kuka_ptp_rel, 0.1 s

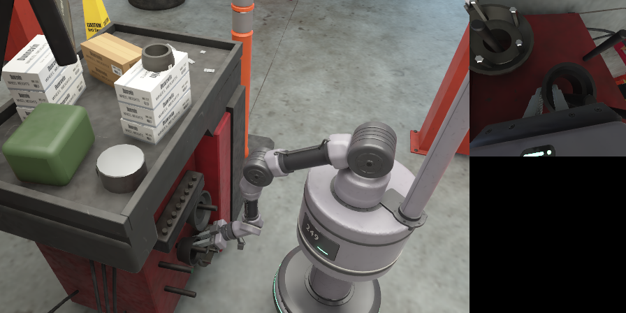R joints 56 115 68 2 -73 22, 381 -401 379, 67 -53 -52, 63 77 4, 23. Torso joints 8. Camera 753 394 1686, -42 -59 -69, -82 57 1

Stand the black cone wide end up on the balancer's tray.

PTP_REL {A1 0.25, A2 -0.71, A3 2.72, A4 0.89, A5 -2.38, A6 0.14}
GRIP(0.0)
